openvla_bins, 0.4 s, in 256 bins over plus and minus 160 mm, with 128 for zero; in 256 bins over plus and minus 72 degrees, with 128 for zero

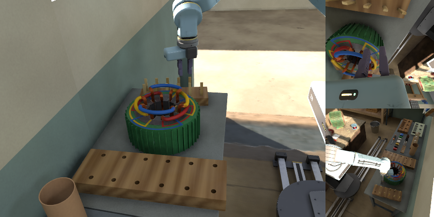R 87 -130 905, 7 84 55, 96 -20 19, 22. Base. Camera 561, -8 -83 -55

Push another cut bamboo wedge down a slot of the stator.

144 125 175 130 154 145 77 128 128 128
